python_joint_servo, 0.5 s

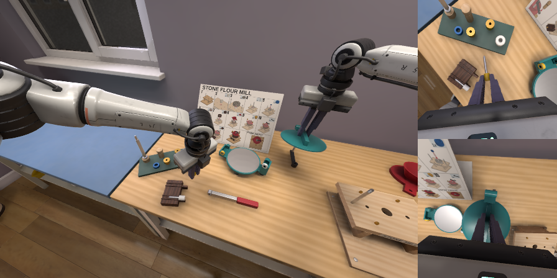R joints 114 57 -111 82 -80 89 52, 518 -402 185, 4 -3 -100, -49 -87 1, 13. L joints 104 7 -113 94 -88 74 -58, 458 17 73, 17 12 -98, 60 -80 1, 15. Torso joints 324. Base. Camera 153 -9 519, 74 -7 -67, -10 -100 0
right.servo_j([1.985, 0.995, -1.942, 1.431, -1.398, 1.555, 0.912])
right.gripper.move(0.013)
left.servo_j([1.808, 0.125, -1.975, 1.641, -1.542, 1.288, -1.004])
left.gripper.move(0.015)
torso.move(0.324)
base.move(0.000, 0.000, 0.000)

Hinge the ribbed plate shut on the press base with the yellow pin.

right.servo_j([1.971, 0.940, -1.914, 1.492, -1.350, 1.494, 0.670])
right.gripper.move(0.000)
left.servo_j([1.776, 0.223, -1.940, 1.698, -1.613, 1.139, -1.342])
left.gripper.move(0.000)
